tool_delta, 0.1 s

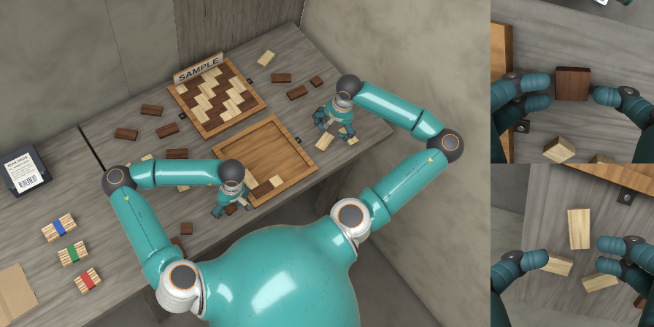R 341 1325 825, -1 100 0, -81 0 59, 44, tips 0 -31 130, 12 30 131, -12 30 131. L 23 1407 594, 0 100 0, -72 0 -69, 39, tips 0 28 129, 12 -28 131, -12 -28 131. Base. Camera 1423, 4 88 47, 100 -5 0

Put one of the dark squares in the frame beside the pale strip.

R500500500500500500501t500500500i500500500m500500500 L500499506500500500491t500496501i500504500m500504500
